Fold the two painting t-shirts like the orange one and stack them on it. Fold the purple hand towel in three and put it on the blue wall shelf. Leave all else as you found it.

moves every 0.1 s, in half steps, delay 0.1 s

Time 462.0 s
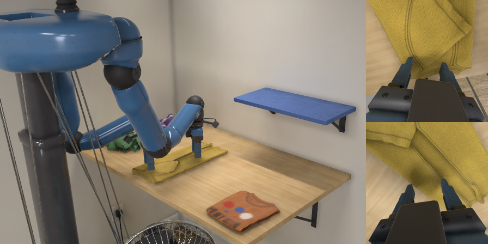C520 R506691675500600500488500599061e469649607 L455693654501600500527500404061e379660649

R500494500 L500494498
R500482500e500488500 L500482500e500488500
R500466500e500470500 L500466500e500470500
R500456500e500458500 L500456500e500458500
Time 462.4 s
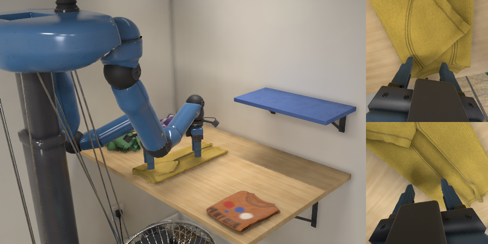C520 R506688675500600500488500599061e469646607 L455690654501600500527500404061e379657649

R500454500e500456500 L500454500e500456500
R500460500e500458498 L500460500e498458500
R500474500e498470498 L500476500e496468500
hold
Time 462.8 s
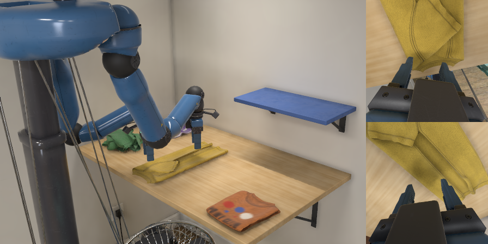C520 R506679675500600500488500599061e469637607 L455681654501600500528500404061e379648649

hold
L500498500
hold
hold
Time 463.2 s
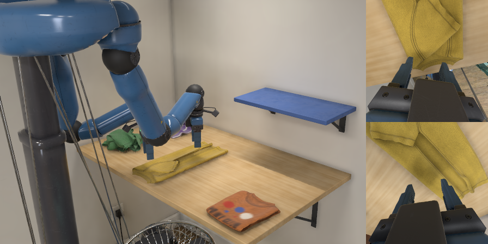C520 R506679675500600500488500599061e469637607 L455681654501600500528500404061e379648649

R491502487500506500500 L496502500500506500500
R481506477500512500497 L492508502500514500497
R474508468500518500500 L490510503500520500500
R470508464500520500500 L488512505502522500500
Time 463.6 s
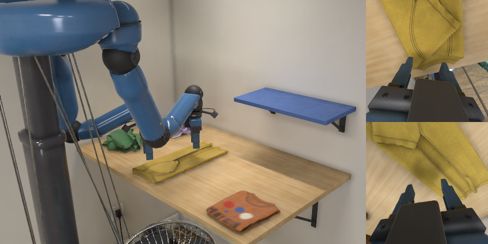C520 R504679672500600500494500600061e466640602 L454682655501600500521500402061e378648649

R466510460500522500495 L488514505502524500500
R464512458500526500494 L488514505500528500493
R461514454500528500500 L486514505500530500500
R459514453500528500497 L486516505500532500497
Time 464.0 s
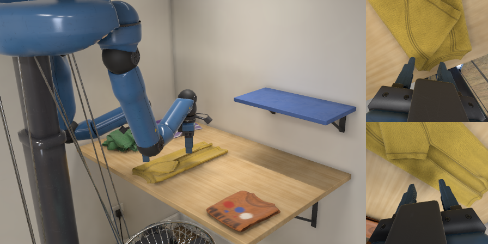C520 R496682663500600500513500599052e460644592 L452685656501600500501500400052e374648649

R457516453500530502500 L486516503500534500500
R457516453500532502497 L486514503500536500497
R455516455500532500500 L488514503500536500500
R455516457500532500500 L490514503502536500500
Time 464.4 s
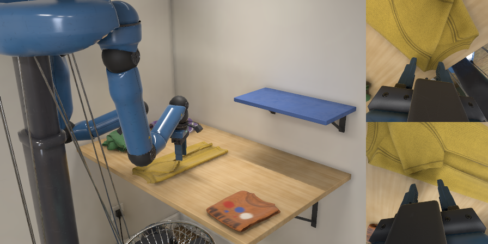C520 R487685653500600501535499593046e454647580 L448689657501600500474500403046e370648648

R457516457498530502500 L490512501502534500500
R456516461498526502497 L490510499500532500497
R458516463500524500500 L490510501500530500500
R460516466500524500500 L492510502500528500500
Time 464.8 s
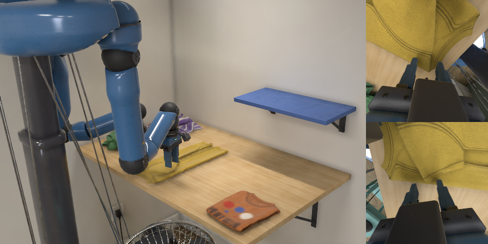C520 R477689644500600500555500583043e449648569 L446691657501600500450501413043e367648648

R464514470500522500500 L494508500500526500500
R466514472500520500500 L494506500500526500500
R469514476500518500500 L494506500500524500500
R473512478500516502497 L496506500500520500497
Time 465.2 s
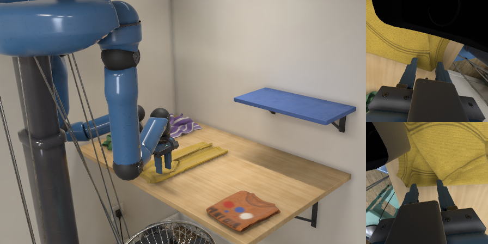C520 R469692637501600500568500573043e446648561 L445693657501600500434501425043e366648648

R479508483500514502500 L496504500500516500500
R483506487500510500500 L496502500500514500500
R491504491500506500500
hold
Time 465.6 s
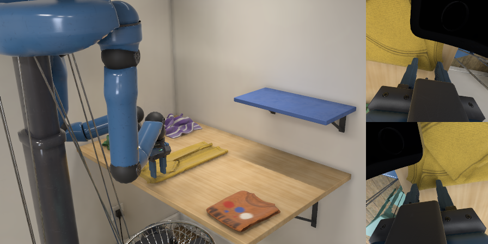C520 R465694633500600500575500567040e445647557 L444694657501600500425500434040e365647648

hold
hold
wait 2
R500504502 L500504500502500500500
R500508502502500498500 L500508500
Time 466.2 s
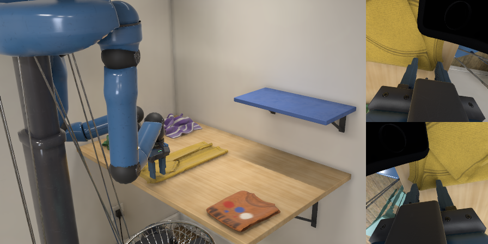C520 R465694633500600500575500566040e445647557 L444694657501600500425501433040e365647648

R500512502 L500512500502500498500
R500516502502500496500 L502516500502500496500
R500518502502500496500 L500518500502500496500
R500516502504500496500 L500516500504500496500
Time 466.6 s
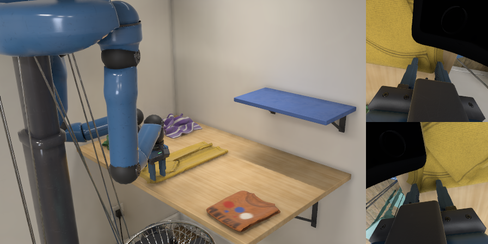C520 R465697634502600502575497566040e445647555 L444697657502600502425503434040e364647648

R500512502 L500514500
R500510500502500498500 L500510500502500498500
hold
hold
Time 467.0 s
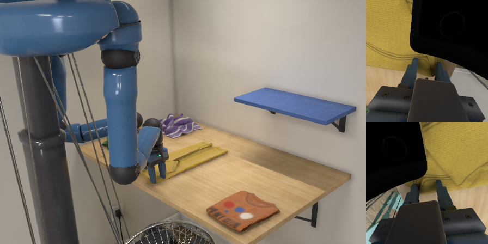C520 R465700634504600504575495566040e445647554 L444699657504600504425506434040e363647648

hold
R500506500500500500493 L500506500500500500493
hold
R502506500500500500492 L500506500500500500493
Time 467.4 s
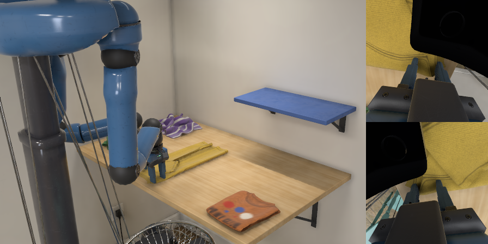C520 R465700634504600504575494566039e445647554 L444699657504600504425506434040e362647648

R502506500
hold
hold
R500506500498500500495 L500506502500500500494
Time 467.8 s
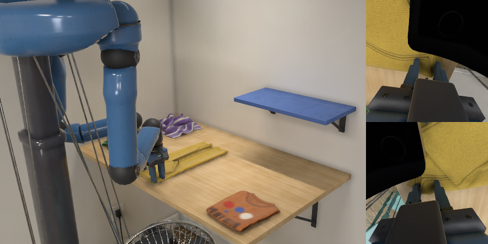C520 R465700634504600504575494566032e445647554 L444699657504600504425506434033e363647648

hold
hold
hold
hold
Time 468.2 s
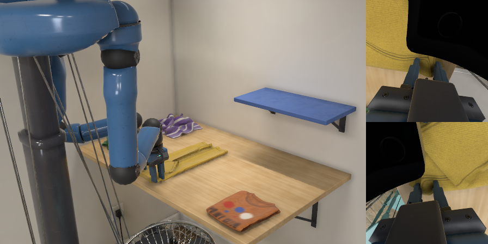C520 R465700634504600504575495566028e445647555 L444699657504600504425506434029e362647648

hold
R500506500500500500493 L500506500500500500493
hold
hold
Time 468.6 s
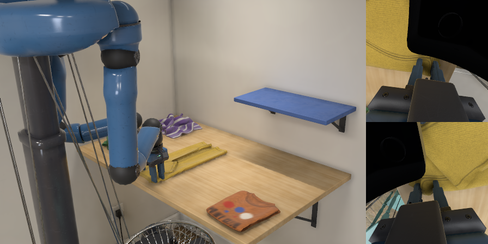C520 R465700634504600504575495566028e445647555 L444699657505600504425506434022e362647648

hold
hold
hold
R500506498500500500494 L500506502500500502494
hold
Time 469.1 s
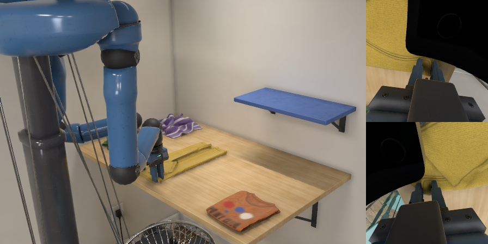C520 R465700634504600504575494566017e445647554 L444699657505600504425506434022e362647648

hold
L500506500500500500500
L498506500
hold
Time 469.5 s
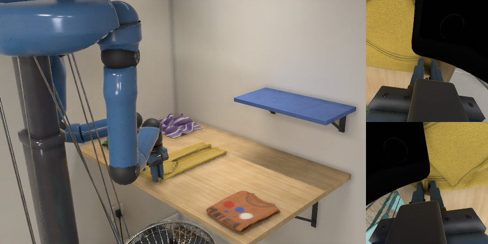C520 R465700634504600504575494566016e445647554 L444699657505600504425506434017e362647648

R500506498498500502494 L498506500500500500493
hold
R500506498498500500494
hold
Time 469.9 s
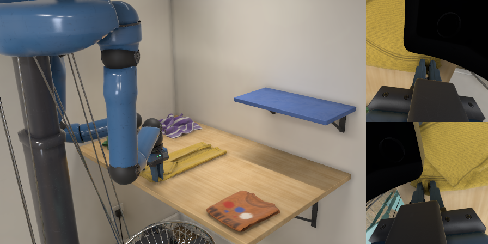C520 R465700635504600504575494566016e445647555 L444699657505600504425507434011e362647648

hold
hold
R500506498500500502495 L498506500498500502496
L498506500498500502504
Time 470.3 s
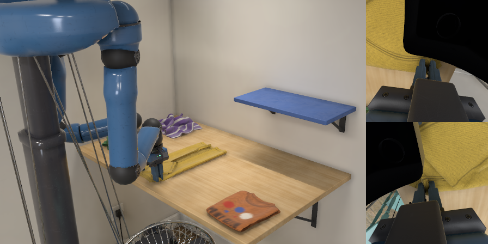C520 R465700635504600504575494566007e445647555 L444699657505600504425507434011e362647648

L498506500500500502500
R500506496498500500500
L498506500500500502490
hold
hold
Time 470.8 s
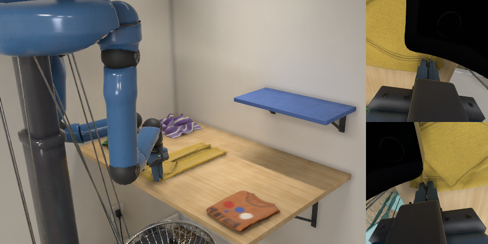C520 R465700635504600504575494566007e445647554 L444699657505600504425506434006e362647648

hold
hold
hold
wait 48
R496498496 L496500500
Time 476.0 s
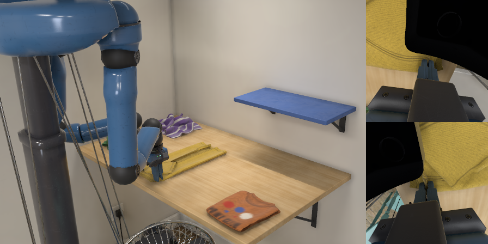C520 R465700635504600504575494566007e445647554 L444699657505600504425506434003e362647648

R494492494 L494492498
R494484494 L494484494
R494478494 L492480494
R492480494 L492480494
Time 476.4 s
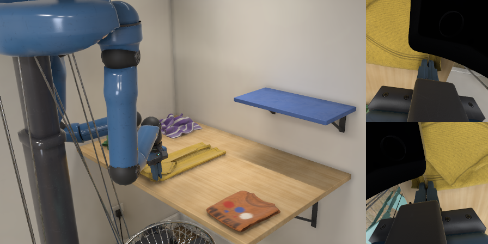C520 R464696633504600504575494566007e445647553 L443696656504600504425506434003e361647648

R494484496 L494484496
R498490498 L498490498
hold
L500500500
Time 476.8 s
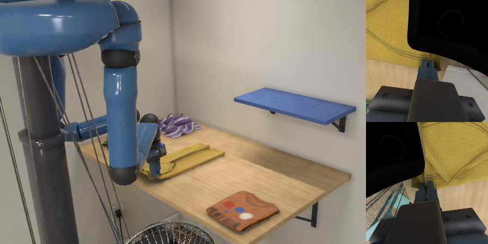C520 R463694633504600504575494566007e445647553 L442694655504600504425506434003e361647648

hold
R498500498 L498500500
R490500493 L492500494
R485500487498500502500 L485498487498500502500
R479498481 L479498483
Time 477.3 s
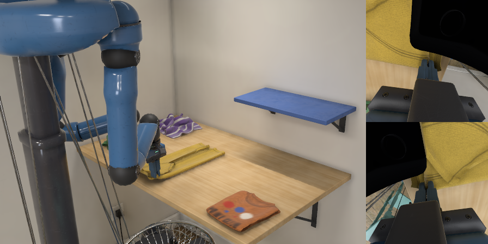C520 R462694632504600504575495566007e445647552 L441694654504600504425506434003e359647648

R477496479498500502500 L477496479498500502500
R477494479 L477494479498500502500
R477492481498500502500 L477492481498500502500
R479490483498500504500 L479490483498500504500
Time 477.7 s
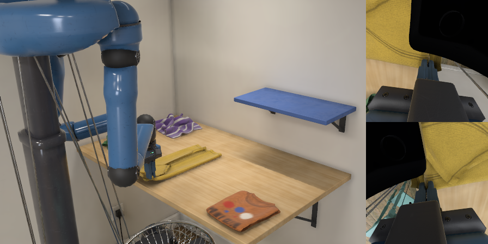C520 R458693628503600502575496566007e445646548 L437693651503600503425504434003e356646649

R481488485498500504500 L483488485498500504500
R489484489 L489482491498500502500
R494478494 L494476496
R496470498500500498500 L498468498502500498500
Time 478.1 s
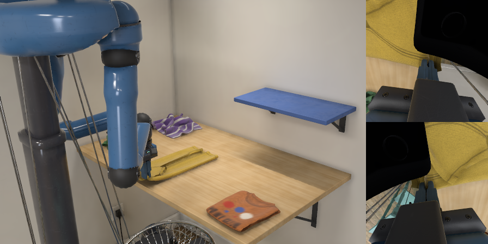C520 R454690624501600501575499566007e446645545 L433690647501600501425501434003e354645650

R500462500502500496500 L502462500504500496500
R506464504504500496500 L506464504504500494500
R509470509506500494500 L511470509504500494500
R519474517506500492500 L519476517506500494500
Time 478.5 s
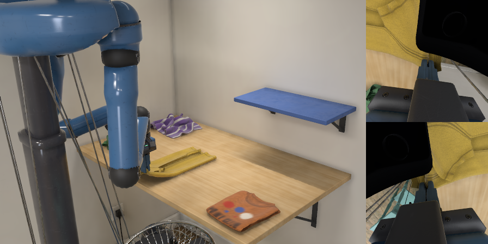C520 R454682625504600504575495566007e447645546 L434682648505600504425506434003e355646650

R529476524504500492500 L526478526506500494500
R534478528506500492500 L534478530506500492500
R536482530506500492500 L536482532508500492500
R534486530504500494500 L534486530506500494500
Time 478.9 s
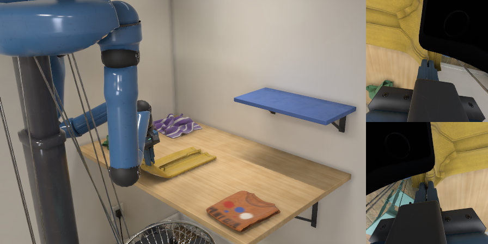C520 R460677630509599509574487566007e446647551 L440677653509599508426512434003e361647649

R530490528502500496500 L530490526504500496500
R528492526 L529492524
R529492524 L527494524
R527492524 L527494524500500498500
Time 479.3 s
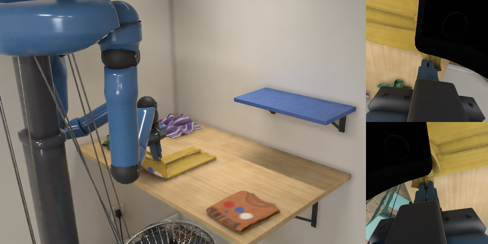C520 R467675636511599510574485565007e446648559 L447675659511599511426516435003e367648648

R527494522 L527494524
R525496522 L525494522
R525496522 L525496522
R523498519 L523496519
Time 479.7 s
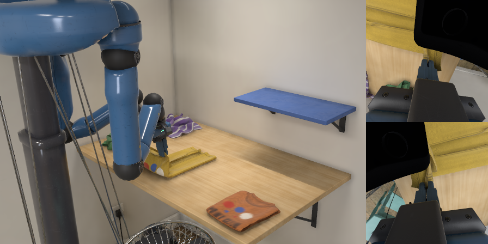C520 R473674641511599510574485565007e447648566 L453674664512599511426516435003e374648649

R521496519 L521496517
R519498517 L519498517
R519498515 L517498515
R515498513 L515498513
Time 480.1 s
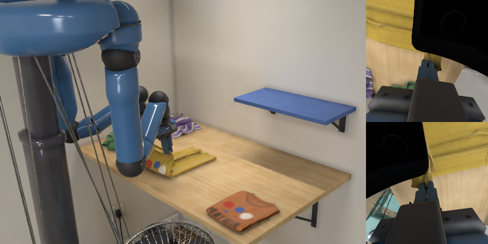C520 R478674645511599510574485565007e449648571 L457673668512599511426516435003e379648649

R511498511 L513500511
R508500506 L508500506
hold
hold
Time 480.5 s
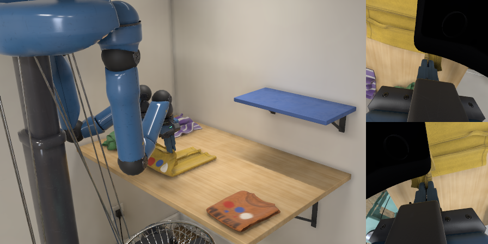C520 R480674647511599510574485565007e450648572 L460673670512599511426516435003e381648650

hold
hold
R506496504 L506496504
R513492509502500498500 L513492511
R519492513 L519492513
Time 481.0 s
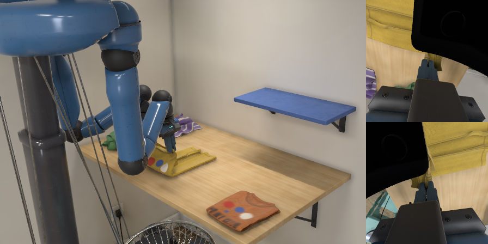C520 R481673648512599510574484565007e450648574 L460673671512599511426516435003e382648650

R521492515 L521492515
R523492517 L523492517502500498500
R527492520 L527492520
R529494520 L529494522
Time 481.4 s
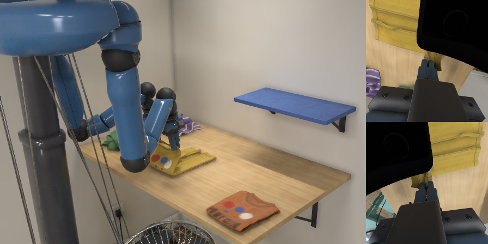C520 R486671652512599511574484565007e452648579 L465671675513599511426517435003e388647652

R529494522 L531494522
R531498524 L531496524
R533498524 L530498526
R533502524498500502500 L532502526498500502500
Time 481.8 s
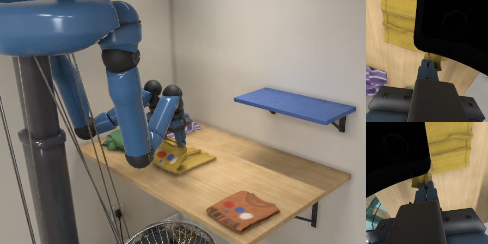C520 R492671657512599511574484565007e456646585 L472670680513599511426517435003e395646654

R532508526496500504500 L532508526496500504500
R532514526496500506500 L532514526496500506500
R532518526496500506500 L532518526496500506500
R532520526496500506500 L530520526496500506500
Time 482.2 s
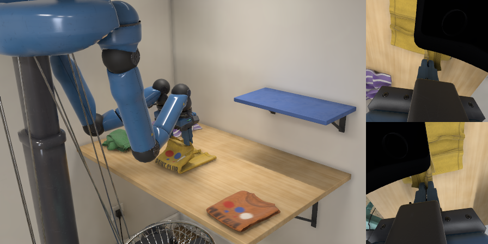C520 R499673662508599508575489566007e461644593 L479673686509599508426512434003e404644658

R531522524496500506500 L529522524496500506500
R527522522496500506500 L529522522496500506500
R525522520494500506500 L527522522494500506500
R525524520494500508500 L523524519494500508500
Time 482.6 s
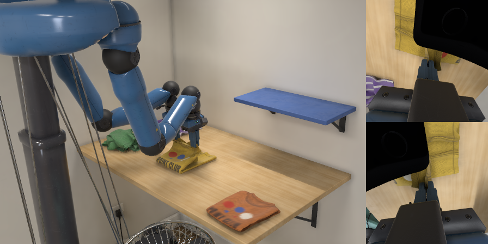C520 R506678668504600504575495566007e466641600 L486678691504600504425506434003e412640662

R523526517494500508500 L521526517494500508500
R519526515494500508500 L519526515494500508500
R517526515494500508500 L517526513492500508500
R515526513494500508500 L515526513492500508500
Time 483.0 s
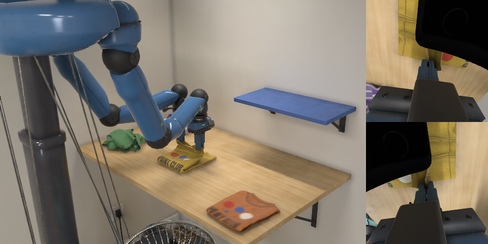C520 R511684672497600498575503566007e472637606 L490684695498600498425497434003e419636666

R513526511494500508500 L513526511494500508500
R511524509494500506500 L511524509496500506500
R512522507496500506500 L511522509496500506500
R510520507496500504500 L508520506496500506500
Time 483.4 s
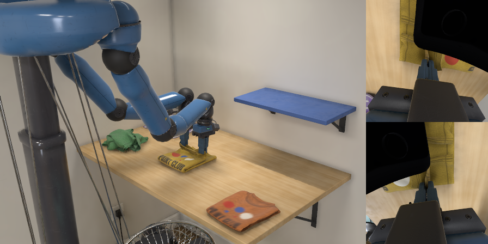C520 R514690674492599493574511566007e476633611 L493690697492599493425490434003e425632670

R506516504496500504500 L506516506
R502508502 L504508504498500502500
hold
hold
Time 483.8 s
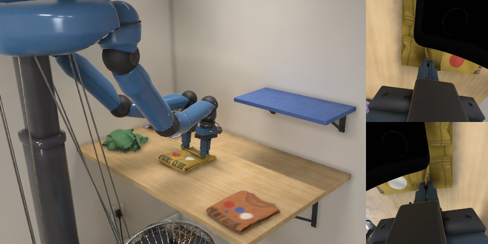C520 R515693675489599491574514566007e478631613 L494693698490599491426486434003e427629671

hold
hold
hold
R498500498 L496500496
